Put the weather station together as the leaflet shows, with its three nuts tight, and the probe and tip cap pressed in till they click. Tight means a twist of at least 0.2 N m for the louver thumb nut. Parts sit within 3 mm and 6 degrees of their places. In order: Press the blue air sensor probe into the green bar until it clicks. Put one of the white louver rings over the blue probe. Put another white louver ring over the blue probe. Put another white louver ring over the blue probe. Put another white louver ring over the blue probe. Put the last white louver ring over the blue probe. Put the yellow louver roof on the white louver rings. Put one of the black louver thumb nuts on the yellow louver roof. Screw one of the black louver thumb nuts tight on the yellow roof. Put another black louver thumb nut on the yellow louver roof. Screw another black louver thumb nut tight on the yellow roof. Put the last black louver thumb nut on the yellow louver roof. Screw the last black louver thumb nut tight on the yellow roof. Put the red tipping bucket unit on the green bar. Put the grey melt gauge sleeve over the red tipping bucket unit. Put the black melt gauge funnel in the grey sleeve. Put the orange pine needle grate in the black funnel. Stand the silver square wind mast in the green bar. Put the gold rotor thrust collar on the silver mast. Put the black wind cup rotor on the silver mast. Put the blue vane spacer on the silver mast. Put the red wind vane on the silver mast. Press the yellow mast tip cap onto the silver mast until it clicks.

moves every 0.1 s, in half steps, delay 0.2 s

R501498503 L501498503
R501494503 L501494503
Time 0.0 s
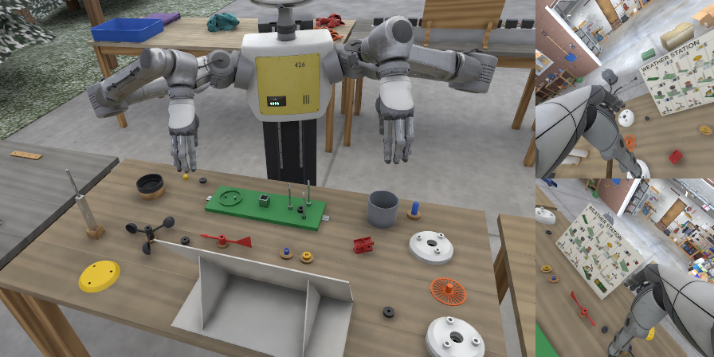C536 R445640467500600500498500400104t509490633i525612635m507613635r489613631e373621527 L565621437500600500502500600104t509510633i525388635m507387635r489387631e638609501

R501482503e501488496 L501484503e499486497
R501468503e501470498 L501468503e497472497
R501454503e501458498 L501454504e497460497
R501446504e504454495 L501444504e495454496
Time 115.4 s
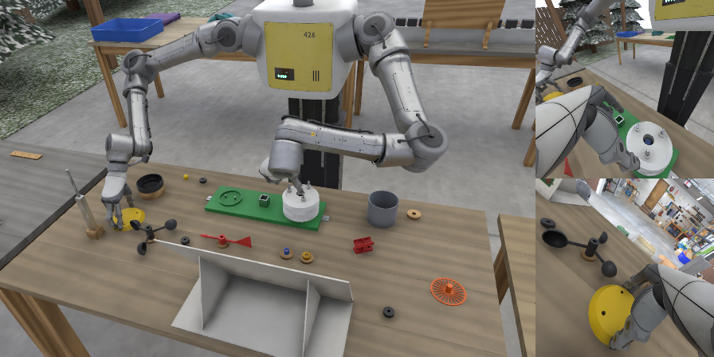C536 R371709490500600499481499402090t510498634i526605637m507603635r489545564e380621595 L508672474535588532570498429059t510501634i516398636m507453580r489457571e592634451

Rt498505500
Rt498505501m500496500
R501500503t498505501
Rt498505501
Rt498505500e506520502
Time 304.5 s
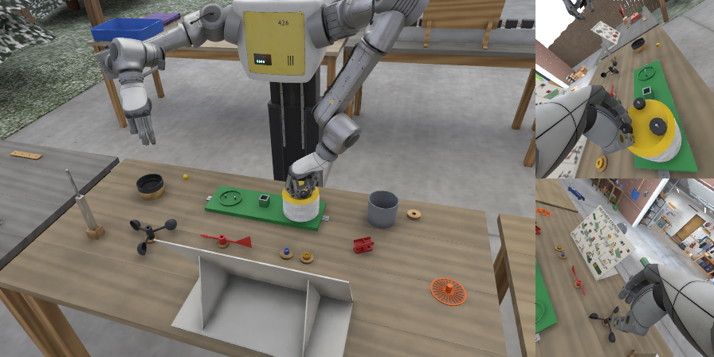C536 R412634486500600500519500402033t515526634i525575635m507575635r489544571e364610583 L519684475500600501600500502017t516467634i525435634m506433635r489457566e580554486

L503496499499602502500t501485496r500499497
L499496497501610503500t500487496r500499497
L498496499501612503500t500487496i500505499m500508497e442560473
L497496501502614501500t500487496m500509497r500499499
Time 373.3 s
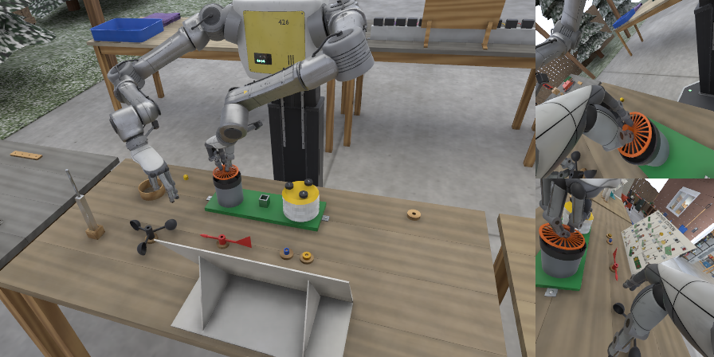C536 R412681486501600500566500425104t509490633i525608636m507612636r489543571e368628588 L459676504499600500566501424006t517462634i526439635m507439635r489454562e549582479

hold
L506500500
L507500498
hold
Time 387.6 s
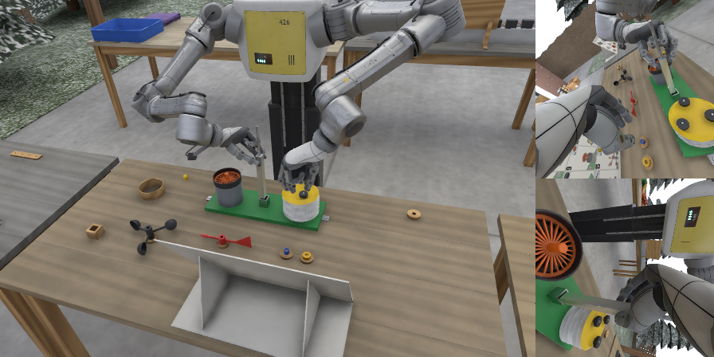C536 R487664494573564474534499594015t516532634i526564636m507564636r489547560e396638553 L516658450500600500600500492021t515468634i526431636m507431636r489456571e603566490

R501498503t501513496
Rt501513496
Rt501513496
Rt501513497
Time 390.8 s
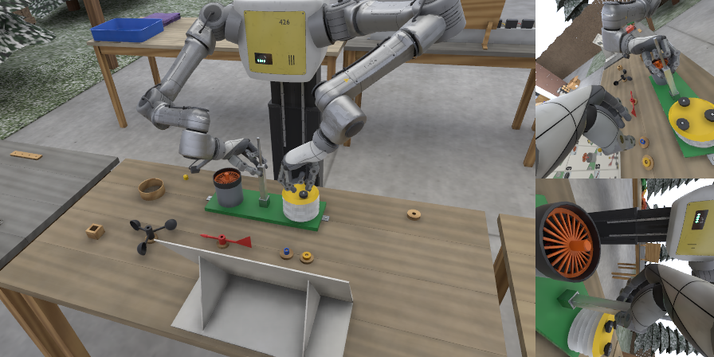C536 R488674494574563478531497595015t516532634i526564636m507564635r489547560e399642554 L516658450500600500600500492029t514474636i525422638m507437631r489456571e603566490

Lt497519496m501503473
Li497493498m501502490
Li497498499m501500495
Lt500501500
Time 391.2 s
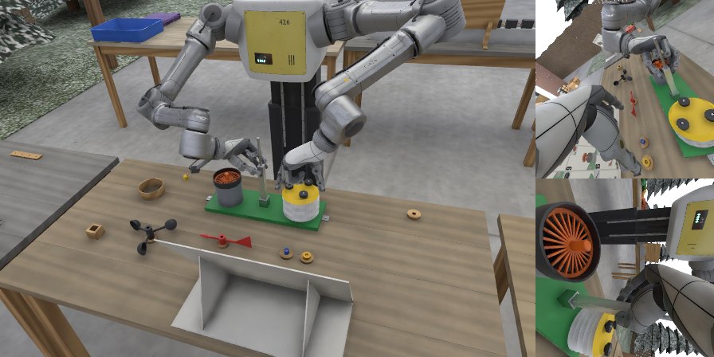C536 R488674494574563478531497595015t516532634i526564636m507564635r489547560e399642554 L516658450500600500600500492071t509508633i519389635m506453584r489456571e603566490

Lm500499498
hold
hold
Rt501511497i498494498m500495498 L501510498504494499500t501497501i500506501
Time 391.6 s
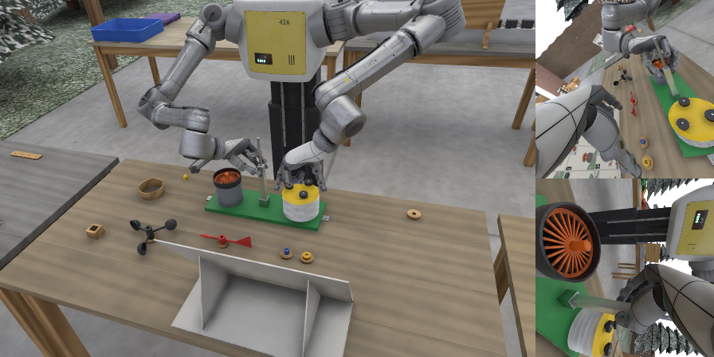C536 R488674494574563478531497595015t516532634i526564636m507564635r489547560e399642554 L516658450500600500600500492074t509510633i517388634m507453581r489456571e603566490

Rt500504499i499498499m500498499 L501524492508488501500t501493501i500509501
Rt500499500i501500500m500501500 L503542484514482502500t502490501i500511501
Ri501501500 L505554478518478504500t502490500i500510500
Ri500501500m500501500 L505568477522474505500t502491500i500510500e479562481
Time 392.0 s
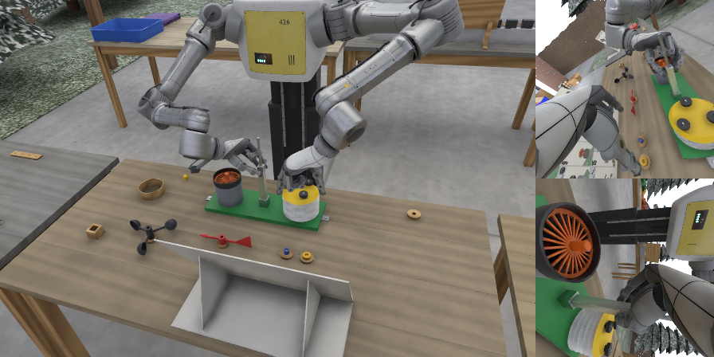C536 R488674494574563478531497595016t515531634i525564636m507564635r489547560e399642554 L516662448500600504600500498064t510505634i517396635m507453581r489456571e603568489

Rt500499500i500501500m500501500 L507572473523470505500t502491500i500510500e476564482
Rt500498500i500503500m500503500 L507574473525470506500t502490500i500511500
R497496503t499494500i500508500m500508500r500499503 L507574473525470506500t502490500i500511500
R487488506t499494500i499510500m500509500r500498506 L507574473524470504500t502491500i500511500
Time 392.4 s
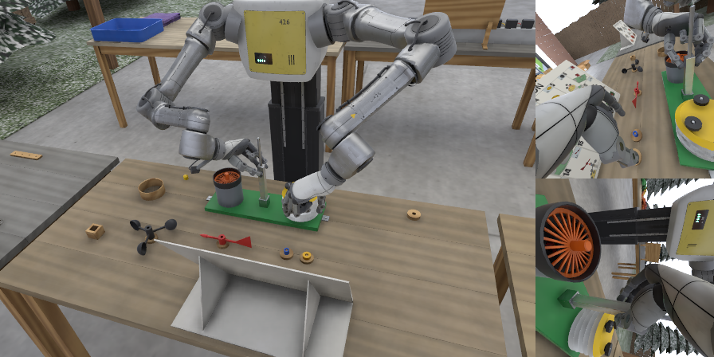C536 R488674494574563478531497595020t515530634i526566636m507566635r489547560e399642554 L517676443494598520598502518045t512492634i517409635m507453581r489456571e599579486

R475476511t499497500r500497507 L507568473522472503500t502491500i500505500
R463468515i500503500r500498506 L505558478520476504500t501492500i499505500
R457464516t500501500r500499505 L505548485516482503500t499503500i499501500e479568501
R462468513e472480508 L503532490510488501500t499499499i500508499m500500498r500500499e484554503
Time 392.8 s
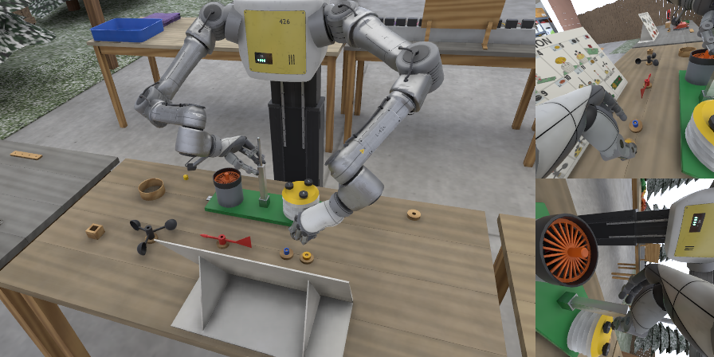C536 R485671495574563478531497595034t514525634i525576636m507575635r489544567e397641555 L518692437485592536593500538028t513481634i517420635m507453581r489456571e595596484

R469472511t500501500e477480505 L502520494506492502500t500499500i500501500m500500499r500500501e489538503
R461470504 L501508498502494501500t501495500m500500501e491520501
R447466495 Lt500499500i500499500m500500501r500500501
R428466477 Lt500496499i500505499m500500499r500500499
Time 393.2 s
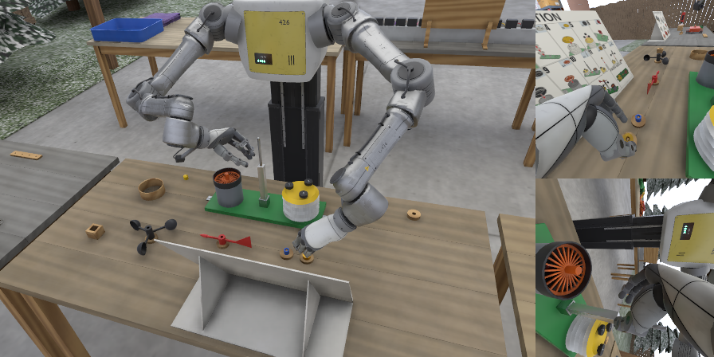C536 R477665498574563478531497595034t514526634i526576636m507576635r489543571e391637558 L519698435481589542589498545024t514479634i516424635m507453579r489456571e593606484

R414470460 Lt500499500i500500501m499500500r500500499
R414472449 Lt500498500i500501500m500500501
R418474448 Li500498500m500500501
R431480454
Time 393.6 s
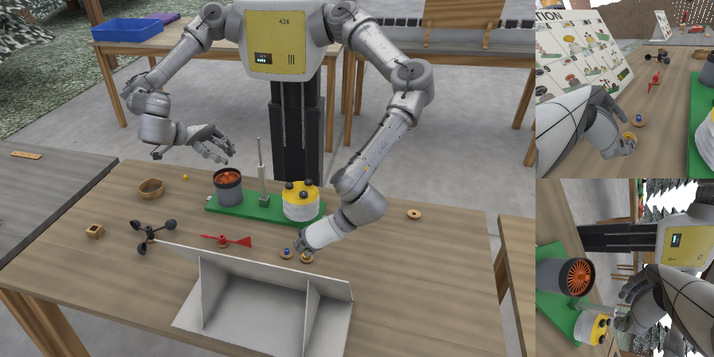C536 R461658491574563478531497595033t514526634i526576636m507576635r489543571e387631558 L519698435481589541589498546021t514476634i516424636m506453579r489456571e593607485

R444484465
R463488478
R477492486
R489494494
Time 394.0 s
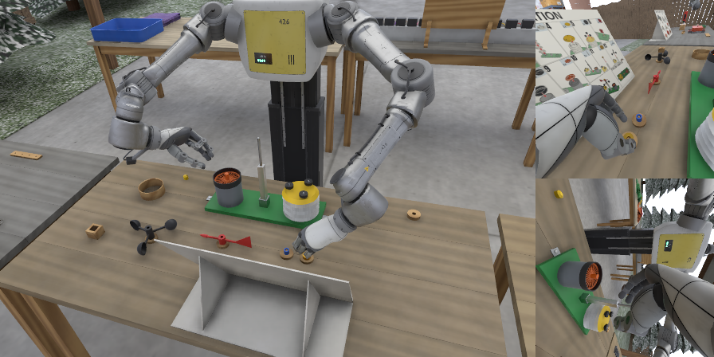C536 R447654482575563478531496595033t514526634i526576636m507576635r489543571e388625553 L519698435481589541589498546021t514476634i516423635m507453580r489456571e593607485

hold
hold
hold
hold
hold
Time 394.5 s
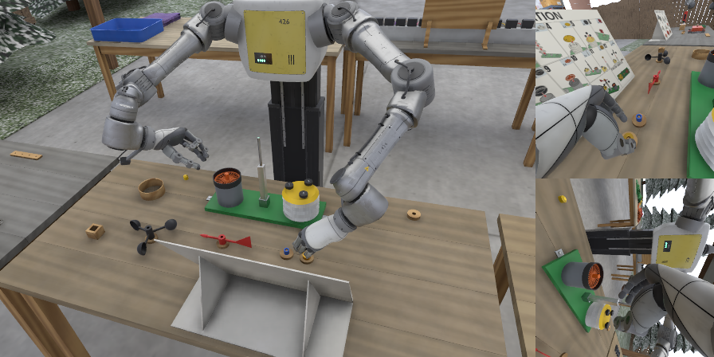C536 R445654481574563478531497595033t514526634i526576636m507576635r489543571e388623551 L519698435481589541589498546021t514476634i516423635m507453580r489456571e593607485

L497496503
hold
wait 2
L503514503
L504530501497502501500
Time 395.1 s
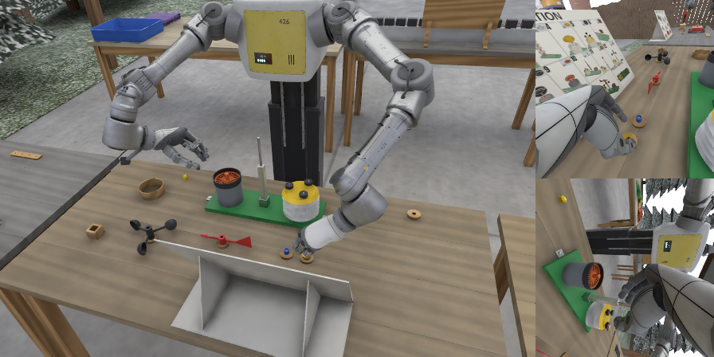C536 R445654480574563478531497595033t514526634i526576636m507576635r489543571e388623551 L518698435481589541589498546021t514476634i516423635m507453580r489456571e593607485

L503538503
L501536503
L501528504
L499518504
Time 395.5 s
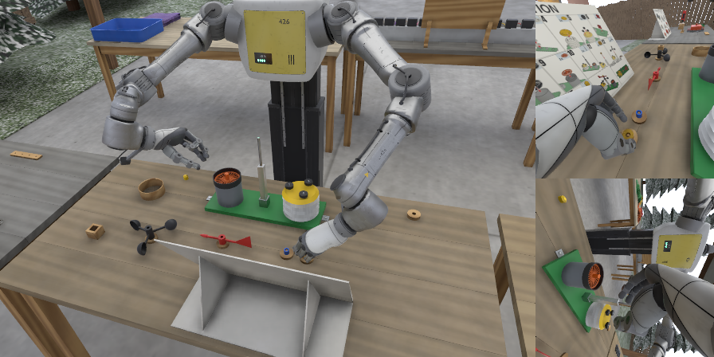C536 R445654480574563478531497595033t514526634i526576636m507576635r489543571e388623551 L519704435481589541589499545021t514476634i516423635m507453580r489456571e591611485

hold
hold
hold
Lt500499500i500501500
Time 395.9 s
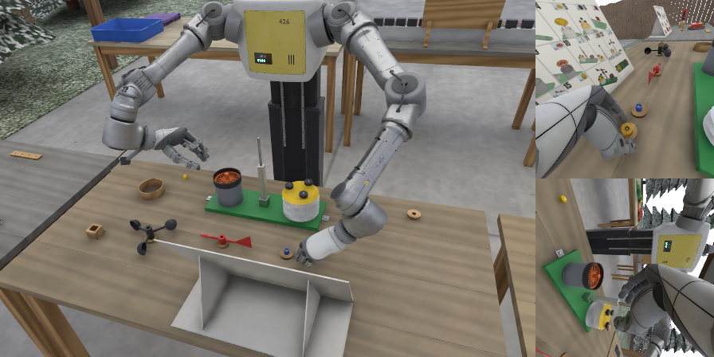C536 R445654480574563478531497595033t514526634i526576636m507576635r489543571e388623551 L519708435480589541589499545021t514476634i516423635m507453580r489456571e590615486

L499498502t501496500i500504500
hold
L499498504t501496500i500504500
Li500504500
Lt501497500i500504500
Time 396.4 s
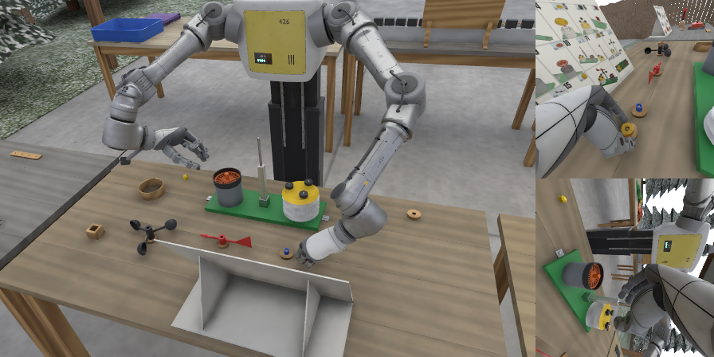C536 R445654480574563478531497595033t514526634i526576636m507576635r489543571e388623551 L519708435480589541589499545016t515472634i517426635m507453580r489456571e590615486

Li500505500
Lt500497501i499500500
Lt500497501
Lt501496500
Lt500499500i500502500
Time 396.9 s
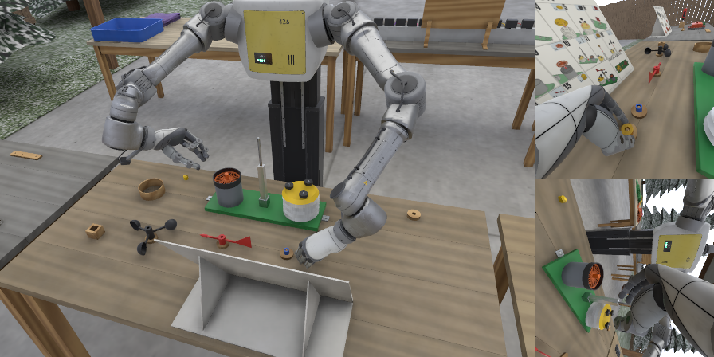C536 R445654481574563478531497595033t514526634i526576636m507576635r489543571e388623551 L519708435480589541589499545011t515469634i517429636m507453580r489456571e590615486

Lt501495499i501507499m500500499
Lt500493498i501509498m500500496r500500497
Lt500493498
Lt501492498i501509498m500500497r500500497
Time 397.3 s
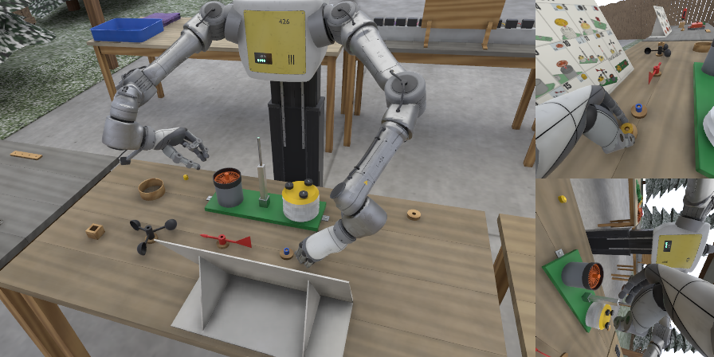C536 R445654481574563478531497595033t514526634i526576636m507576635r489543571e388623551 L519708435480589541589499545010t516467635i516429636m507453580r489456571e590615486

Lt501492498m500500497r500500497
Lt501492498m500500497r500500497
L501496504t501492498m500500497r500500497
L501488504t501492498m500500497r500499497
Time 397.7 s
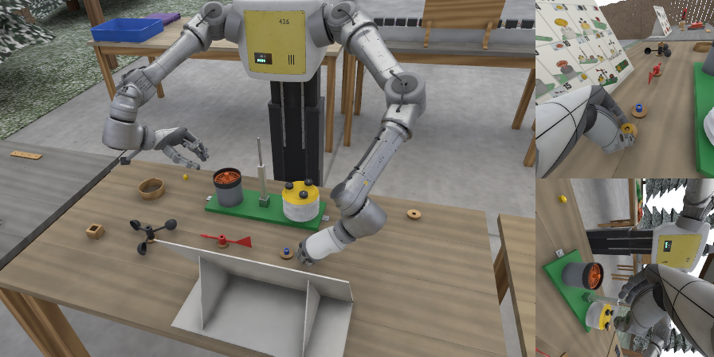C536 R445654481574563478531497595033t514526634i526576636m507576635r489543571e388623551 L519708435480589541589499545009t516467634i516429636m507453576r489456567e590615486

L501478503
L499470502t501492498m500499497r500499498e497478495
Re502492494 L499468504t501495499i501506499m500499499r500499499
L497466503m500500501r500500501
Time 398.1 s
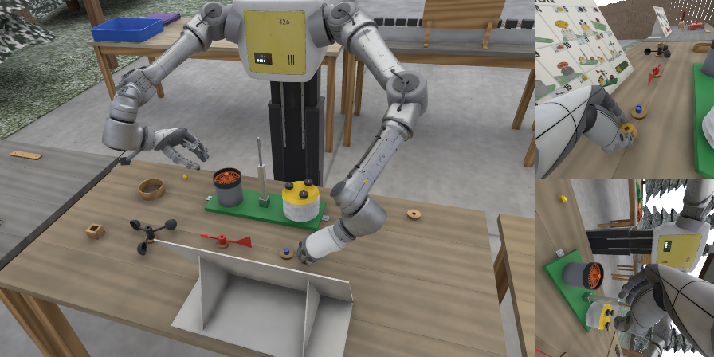C536 R445654480574563478531497595033t514526634i526576636m507576635r489543571e388623551 L519707435480589541589499545008t516466634i516430636m507453572r489455563e591614486

L498462506502504501500r500500502
L493448517500508500500m500501502
L483432532500512500500r500500501
L476420547500514500500
